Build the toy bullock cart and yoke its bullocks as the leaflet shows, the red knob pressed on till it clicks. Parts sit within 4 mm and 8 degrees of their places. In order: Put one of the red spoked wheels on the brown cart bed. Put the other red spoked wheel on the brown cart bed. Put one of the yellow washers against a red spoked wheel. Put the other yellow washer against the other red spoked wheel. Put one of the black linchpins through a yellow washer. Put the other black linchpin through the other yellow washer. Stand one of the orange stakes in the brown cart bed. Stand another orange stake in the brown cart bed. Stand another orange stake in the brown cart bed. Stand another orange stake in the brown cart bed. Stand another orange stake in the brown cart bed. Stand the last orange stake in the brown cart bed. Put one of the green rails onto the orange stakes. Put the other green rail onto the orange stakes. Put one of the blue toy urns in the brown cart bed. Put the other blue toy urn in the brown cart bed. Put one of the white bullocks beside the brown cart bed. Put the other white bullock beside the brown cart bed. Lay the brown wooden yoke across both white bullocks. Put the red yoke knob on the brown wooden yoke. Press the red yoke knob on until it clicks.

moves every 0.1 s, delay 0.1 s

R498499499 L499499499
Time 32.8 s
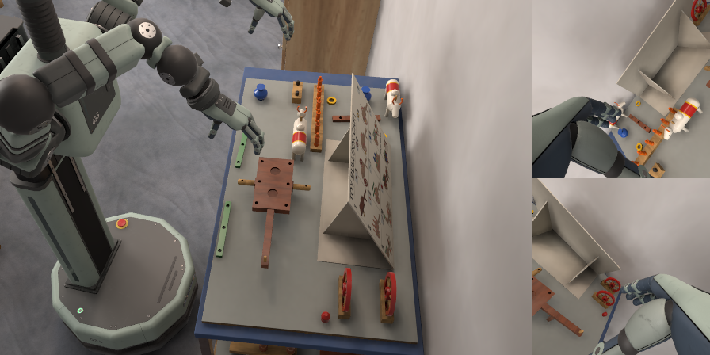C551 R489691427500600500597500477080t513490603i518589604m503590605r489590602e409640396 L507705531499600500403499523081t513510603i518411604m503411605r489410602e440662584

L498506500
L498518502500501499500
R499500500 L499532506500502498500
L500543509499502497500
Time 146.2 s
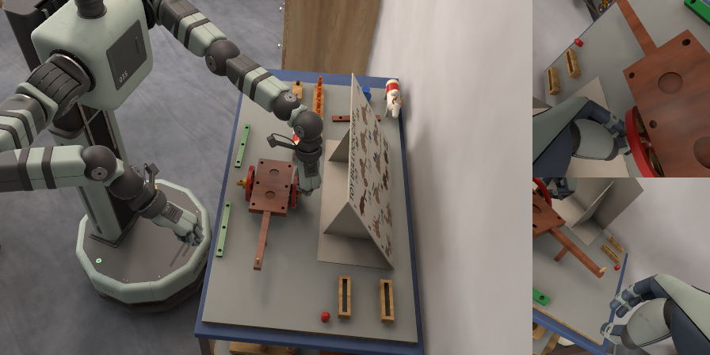C551 R462746403508600497594491467017t513524605i519555606m505554606r491533555e368686401 L527770457490592538477460589000t512464604i520458605m505456605r492465551e477711516

Li499502499
Lt501496499i499503499
L498498503
L499492504e506480501
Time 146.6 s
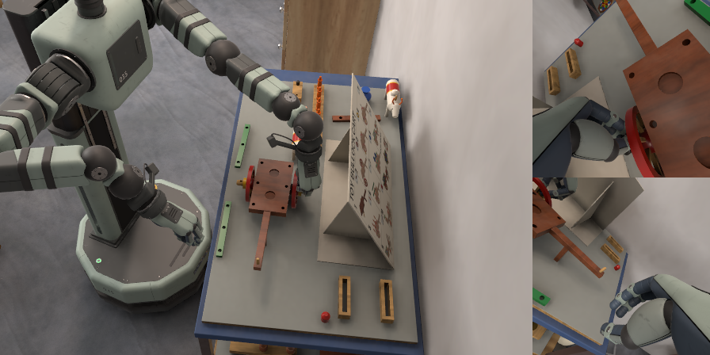C551 R462746403508600497594491467017t513524605i519555606m505554606r491533555e368686401 L527770457490592538477460589000t512464604i520458605m505456605r492465551e478711516

L500486506i499502499e508468503
Re502499500 L500478507i499503499e506464503
L499475509i499502499e503464504
L494476514
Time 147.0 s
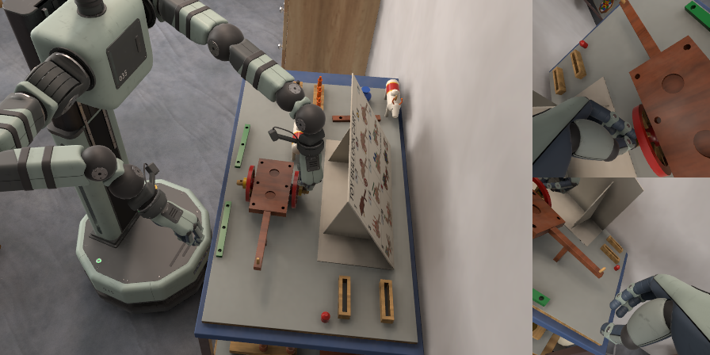C551 R462747403508600497594491466017t513524605i519555606m505554606r491533555e368686401 L528763459490592538477460589000t512464604i520458605m505456605r492465551e480696517

L491477520
L487481526
L485482531
L483482532
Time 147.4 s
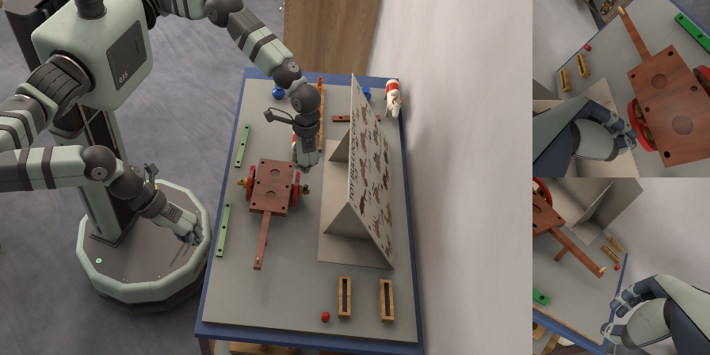C551 R462746403508600497594491467017t513524605i519555606m505554606r491533555e368686401 L524755468490592538477461589000t512464604i520458605m505456605r492465551e479674524

L485485528
L489490521
L494495511
hold
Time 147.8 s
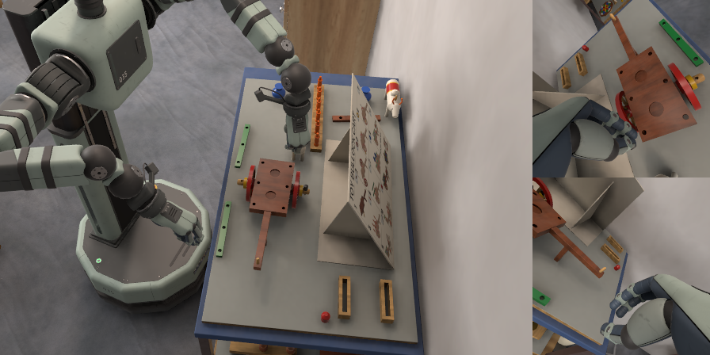C551 R462746403508600497594491466017t513524605i519555606m505554606r491533555e368686401 L520750476490592538477461589000t512464604i520458605m505456605r492465551e476663529

hold
hold
L496502513499500500500
L493505527497500500500
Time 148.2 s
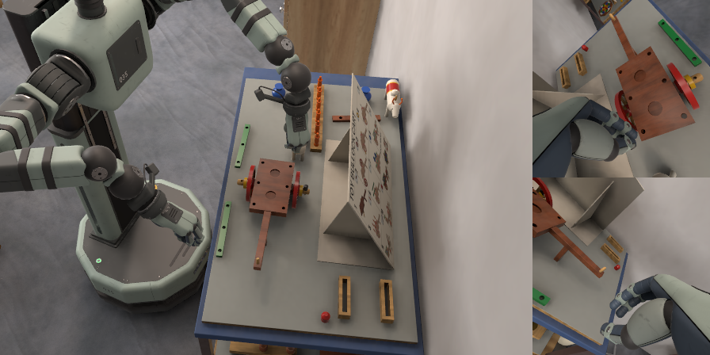C551 R462746403508600497594491467017t513524605i519555606m505554606r491533555e368686401 L519751478490592538477461589000t512464604i520458605m505456605r492465551e476662530

L490507541495500499500
L488509550495499498500e503479532
L486511555494499498500t501501500i500498500m500498500r500501501e504481536
L487512556494499499500t501509500i501490501m501491500r500501503
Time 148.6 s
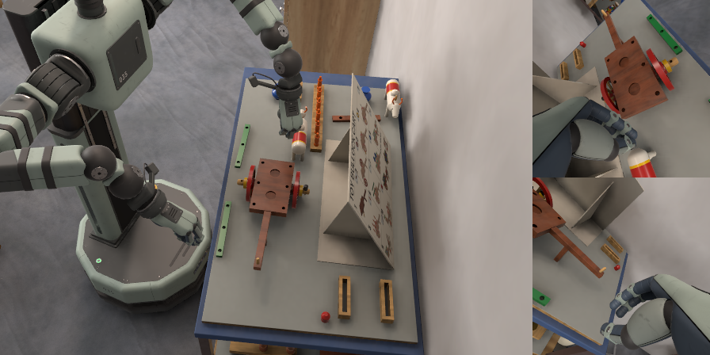C551 R462746403508600497594491467017t513524605i519555606m505554606r491533555e368686401 L515754496492595531475468592000t512464604i520457605m505456605r492465551e477653543

L489512557494500499500t500514500i501485501m501487500r500501504
L491512557494500498500t500514500i500487500r500500504
L495512557494499498500
L499512557494499499500
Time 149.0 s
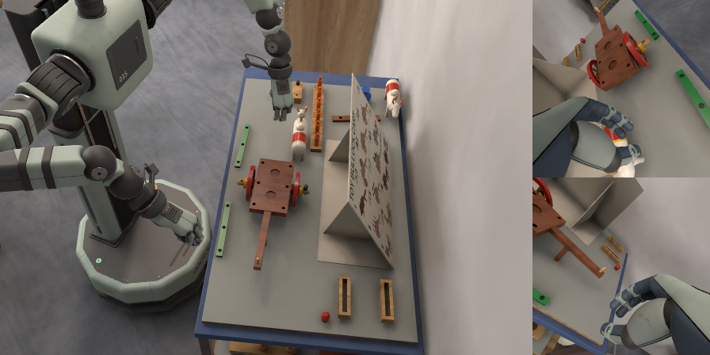C551 R462746403508600497594491467017t513524605i519555606m505554606r491533555e368686401 L512760519494597522474477594022t512478604i520443606m506443605r492466555e479649559

L506512557494500499500
L511512557494500498500
L516512556494499498500
L519512555494499499500
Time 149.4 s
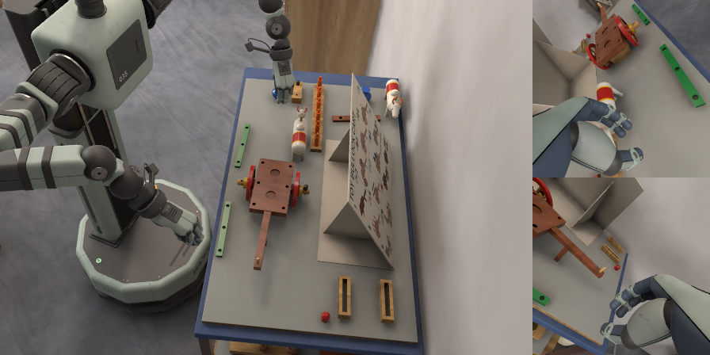C551 R462746403508600497594491467017t513524605i519555606m505554606r491533555e368686401 L517764542495599513473486595024t513479604i520442605m506443605r492466555e483653578

L521512554494500499500
L521511553494500498500
L521511550495499498500
L520511546495499498500
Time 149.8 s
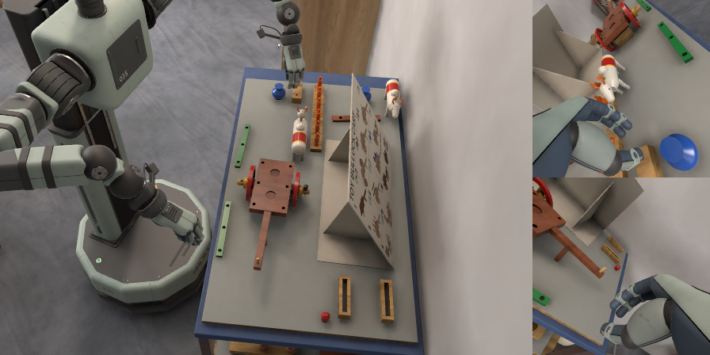C551 R462746403508600497594491467017t513524605i519555606m505554606r491533555e368686401 L526769563497600504472495596024t513479604i520442605m506443605r492466555e486663594

L515513533
L508514520498500499500
L504509508
hold
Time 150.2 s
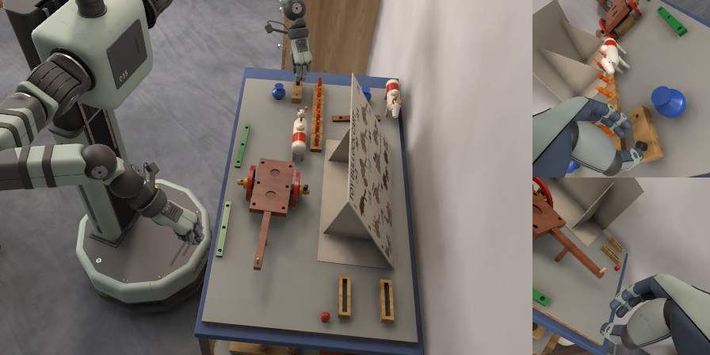C551 R462746403508600497594491467017t513524605i519555606m505554606r491533555e368686401 L531775572498600500472499596024t513479604i520442605m506443605r492466555e487671600

hold
hold
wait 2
L499500499
hold
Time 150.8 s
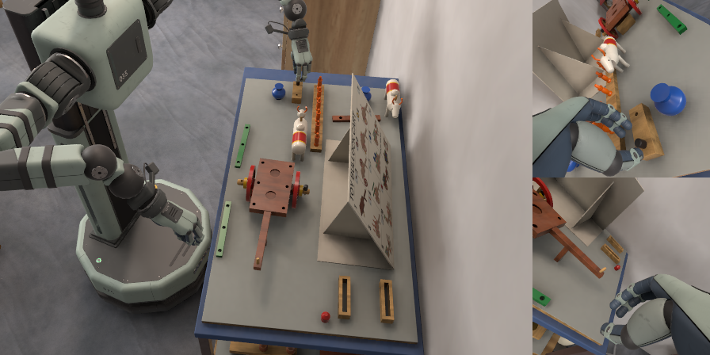C551 R462746403508600497594491467017t513524605i519555606m505554606r491533555e368686401 L531775572499600500472499596024t513479604i520442605m506443605r492466555e487671600

hold
L499499500
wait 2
L500505500
L500511500500499500500
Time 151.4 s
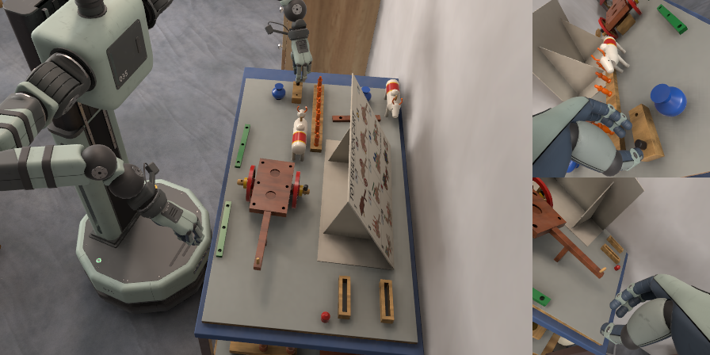C551 R462746403508600497594491467017t513524605i519555606m505554606r491533555e368686401 L531775572499600500472499596024t513479604i520442605m506443605r492466555e488671600

L500514500
L500511500
L499507501
hold
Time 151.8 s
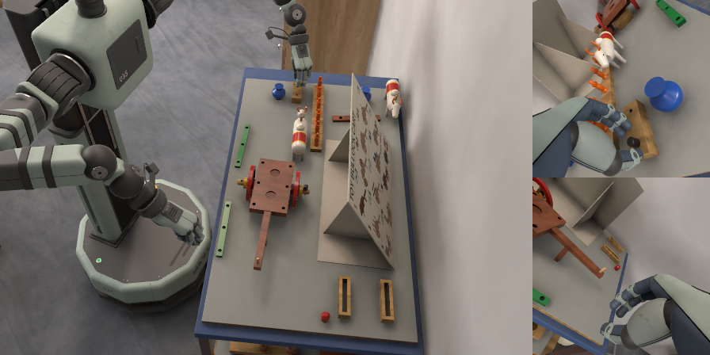C551 R462746403508600497594491467017t513524605i519555606m505554606r491533555e368686401 L532780572498600500471499596024t513479604i520442605m506443605r492466555e489675600

hold
Lt500499500i500502500m500501500
Lt500496500i500505500m500505500
Li500505500
Lt500496500i500506500m500505500
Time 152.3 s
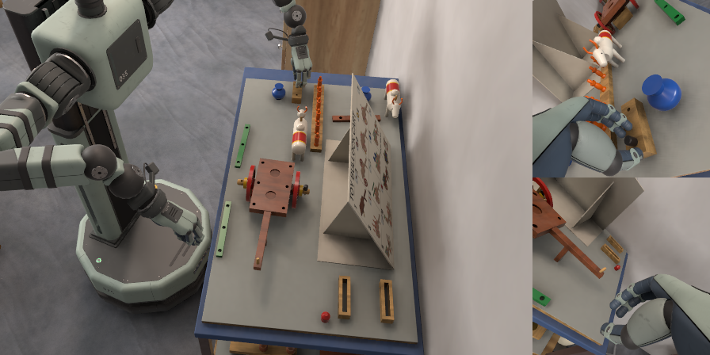C551 R462746403508600497594491467017t513524605i519555606m505554606r491533555e368686401 L532780572498600500471499596020t513477604i520445605m506445605r492466555e489675600

Lt500497500i500506500m499505500
Lt500497500i500506500m500505500
Lt500497500i500506500m500505500
Lt500496500i500506500m500505500
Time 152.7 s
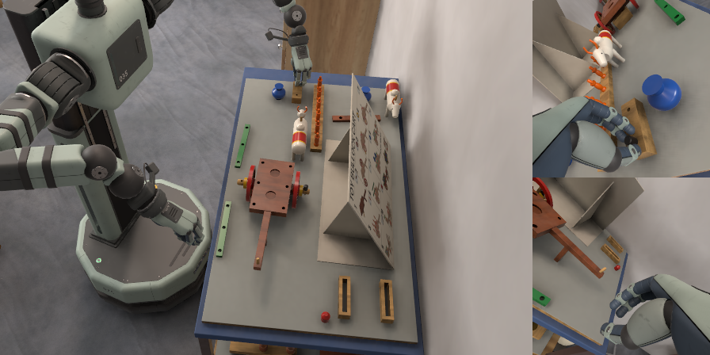C551 R462746403508600497594491467017t513524605i519555606m505554606r491533555e368686401 L532780572498600500471499596009t513474604i520452606m505451605r492466555e489675600

Lt500496500i499506499m500505500
Lt500497499i499502499m500501499r500500499
Lt500496499r500500498
Lm499501498
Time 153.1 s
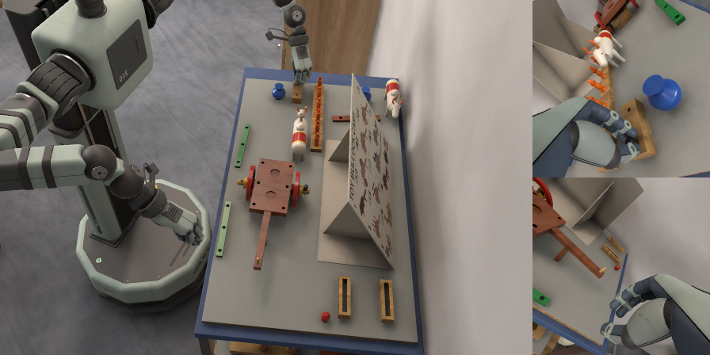C551 R462746403508600497594491467017t513524605i519555606m505554606r491533555e368686401 L532780572498600500471499596006t513473605i520455606m506453606r492466555e489675600

Lt500497499r500500498
Lr500500498
hold
L499498500
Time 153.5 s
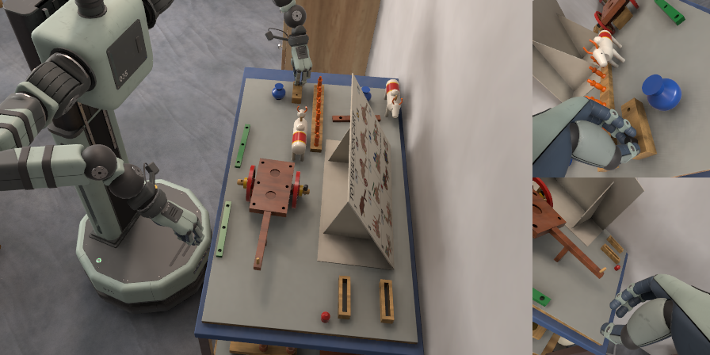C551 R462746403508600497594491467017t513524605i519555606m505554606r491533555e368686401 L532780572498600500471499596006t513472604i520455606m505453605r492466552e489675600

L499494500
L499489500
L499485500
L498483499
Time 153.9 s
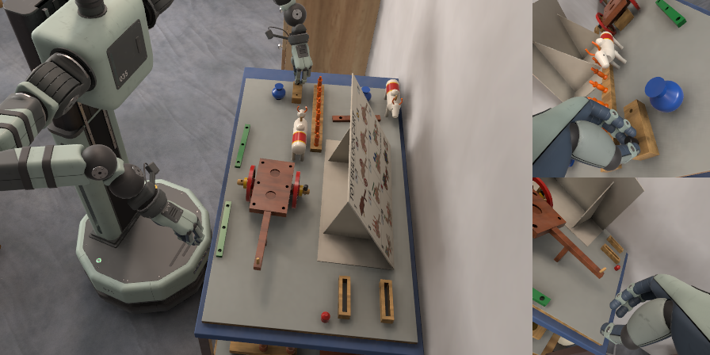C551 R462746403508600497594491467017t513524605i519555606m505554606r491533555e368686401 L532778572499600500471499596006t513472604i520455606m505453605r492466552e488672600

L495481495500501501500
L490480488500502500500
L481478476500503500500r500499499
L474477466500504500500e489473487
